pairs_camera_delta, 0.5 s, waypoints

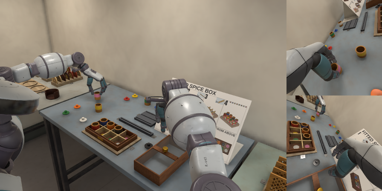R 86 130 1049, 0 90 43, -7 -43 90, 52, tips 21 22 154, 34 94 155, 9 94 155. L -311 -23 1533, -1 90 43, -100 2 -6, 33, tips 22 -29 153, 30 -82 155, 6 -84 155. Base. Camera 1511, 1 -90 -43

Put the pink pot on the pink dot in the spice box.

R: position x=+0 y=+0 z=-1 grip=+1 thumb thumb_x=+0 thumb_y=+0 thumb_z=+0 index index_x=+0 index_y=+0 index_z=+0 middle middle_x=+0 middle_y=+0 middle_z=+0 | L: position x=+43 y=-15 z=-100 rotation rx=+0.0 ry=+0.0 rz=-0.1 grip=-14 thumb thumb_x=+1 thumb_y=-10 thumb_z=-2 index index_x=+0 index_y=+6 index_z=-1 middle middle_x=+0 middle_y=+4 middle_z=-2 | base forward=+0 left=+0 turn_left=+0.0
